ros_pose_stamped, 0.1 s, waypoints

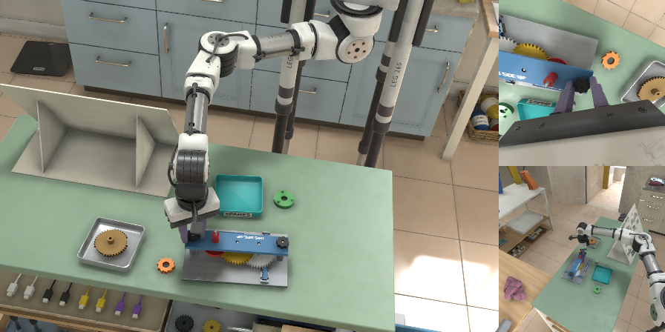R 792 -264 939, -1 0 -100, 59 -81 0, 30. Base. Camera 1568 -24 2008, -69 -11 -72, -22 97 6
pose: {position: {x: 0.7922, y: -0.2637, z: 0.9386}, orientation: {x: 0.951, y: 0.310, z: -0.003, w: 0.001}}
gripper: {position: 0.0298}
base: {forward: 0.0000, left: 0.0000, turn_left: 0.000}

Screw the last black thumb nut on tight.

pose: {position: {x: 0.7922, y: -0.2637, z: 0.9386}, orientation: {x: 0.950, y: 0.311, z: -0.003, w: 0.002}}
gripper: {position: 0.0420}
base: {forward: 0.0001, left: -0.0004, turn_left: 0.000}
